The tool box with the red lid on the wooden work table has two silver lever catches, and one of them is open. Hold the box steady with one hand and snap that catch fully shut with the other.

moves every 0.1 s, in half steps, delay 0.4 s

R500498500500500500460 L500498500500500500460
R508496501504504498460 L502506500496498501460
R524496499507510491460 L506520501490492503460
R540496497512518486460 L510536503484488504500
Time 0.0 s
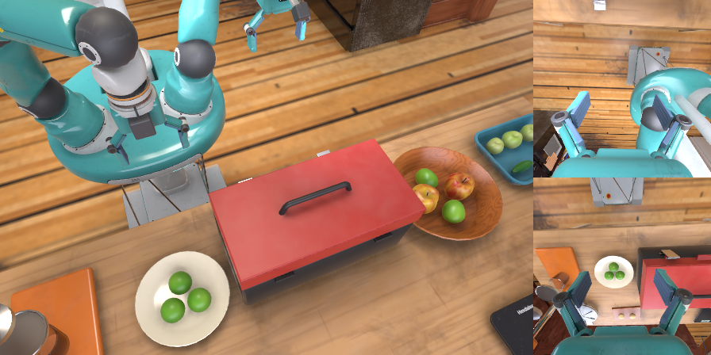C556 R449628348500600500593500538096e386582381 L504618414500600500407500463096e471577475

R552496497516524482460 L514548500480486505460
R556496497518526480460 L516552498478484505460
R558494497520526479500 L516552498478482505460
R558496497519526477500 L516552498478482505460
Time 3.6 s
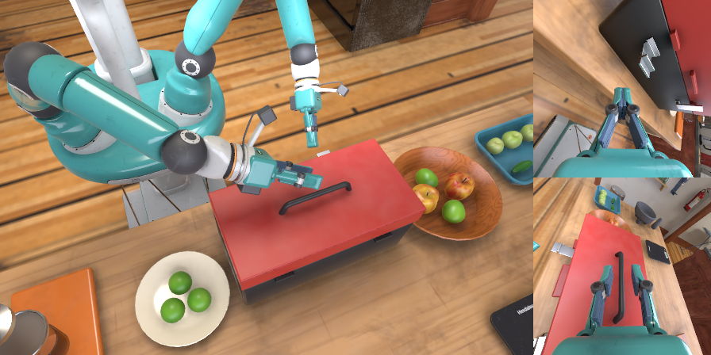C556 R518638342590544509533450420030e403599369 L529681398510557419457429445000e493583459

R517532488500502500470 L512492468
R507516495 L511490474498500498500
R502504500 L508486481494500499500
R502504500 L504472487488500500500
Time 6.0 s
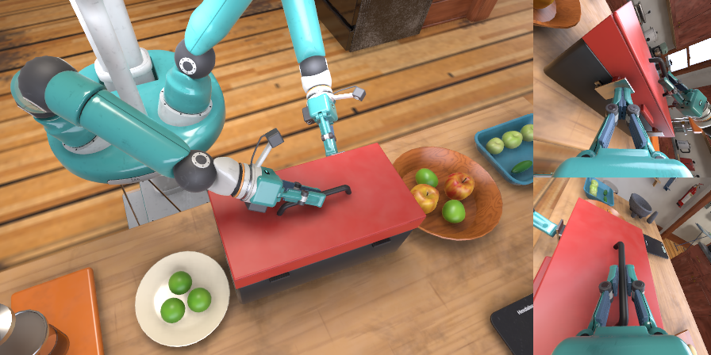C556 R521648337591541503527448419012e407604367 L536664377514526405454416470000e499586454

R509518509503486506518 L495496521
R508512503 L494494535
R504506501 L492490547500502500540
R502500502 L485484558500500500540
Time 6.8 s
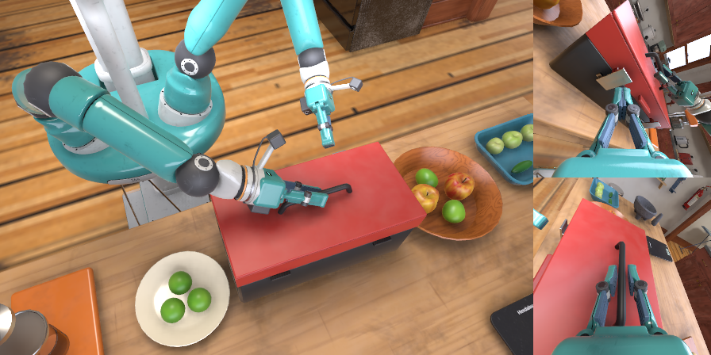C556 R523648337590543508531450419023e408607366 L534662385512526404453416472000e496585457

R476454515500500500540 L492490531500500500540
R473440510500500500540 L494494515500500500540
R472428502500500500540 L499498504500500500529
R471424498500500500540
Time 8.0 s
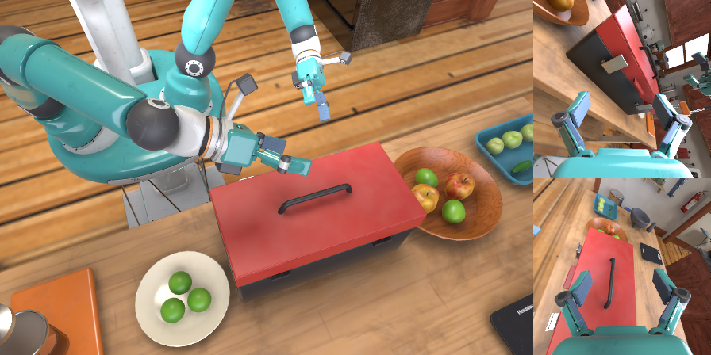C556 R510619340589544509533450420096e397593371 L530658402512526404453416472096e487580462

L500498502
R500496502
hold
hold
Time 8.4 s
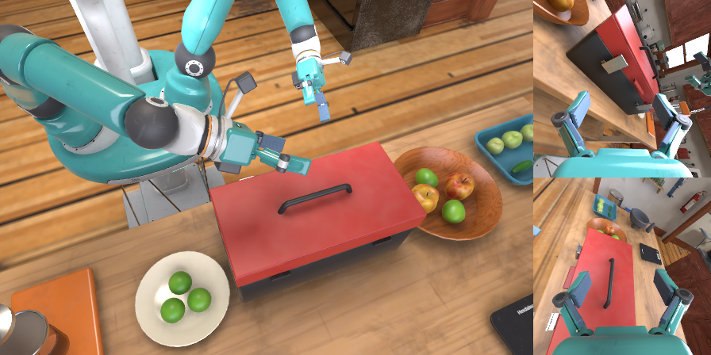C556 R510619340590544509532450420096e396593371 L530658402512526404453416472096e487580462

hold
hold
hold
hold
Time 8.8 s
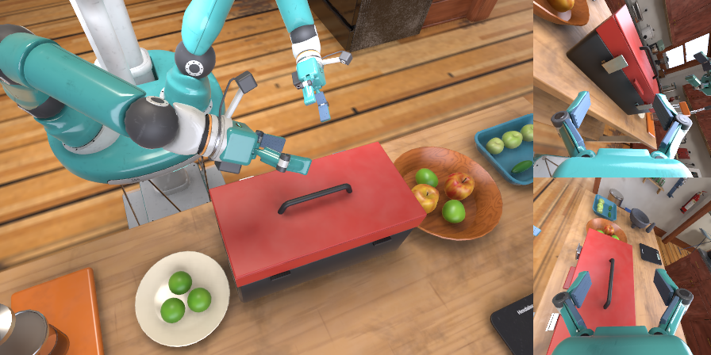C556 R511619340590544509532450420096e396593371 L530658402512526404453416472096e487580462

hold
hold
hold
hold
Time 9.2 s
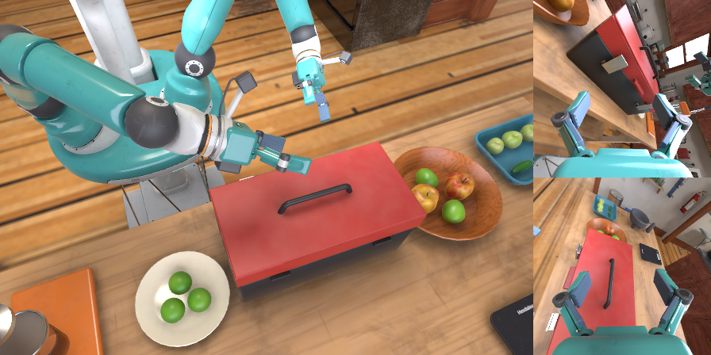C556 R511619340590543509532450420096e396593371 L530658402512526404453416472096e487580462

hold
hold
hold
hold
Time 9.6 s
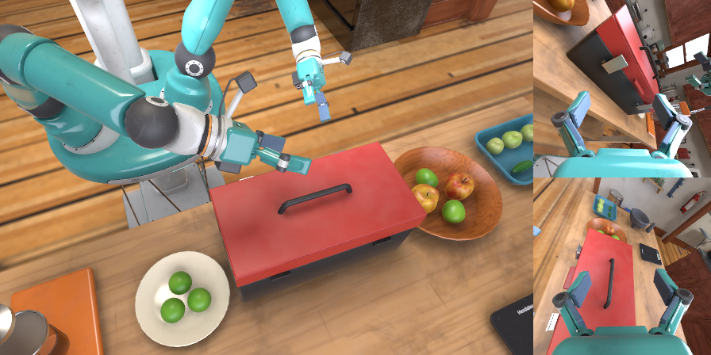C556 R511619340590543509532450420096e396593371 L530658402512526404453416472096e487580462

hold
hold
hold
hold
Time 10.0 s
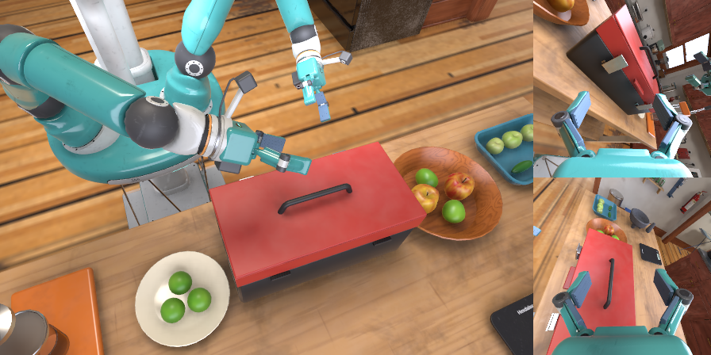C556 R511619340590543509532450420096e396593371 L530658402512526404453416472096e487580462

done
